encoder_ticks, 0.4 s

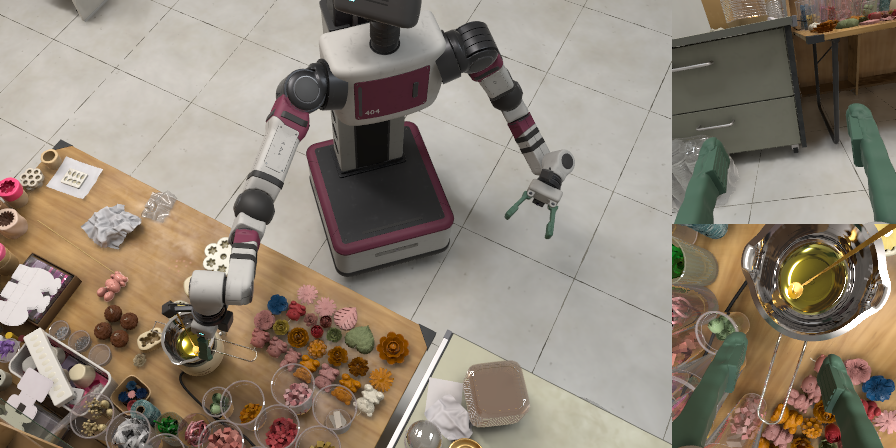R joints 58 46 49 24 -107 -73, 534 -530 669, 10 -18 -98, -83 52 -18, 62. L joints -11 29 59 -42 69 -123, 371 307 460, 71 -70 -7, -70 -71 9, 100. Torso joints 404. Camera 1061 -321 2018, -47 8 -88, 26 97 -5
2711,2573,2610,2325,833,1213,62,1924,2376,2714,1572,2834,647,100,404

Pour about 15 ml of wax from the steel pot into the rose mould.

2684,2619,2552,2525,906,1195,52,1924,2376,2713,1572,2834,647,100,404
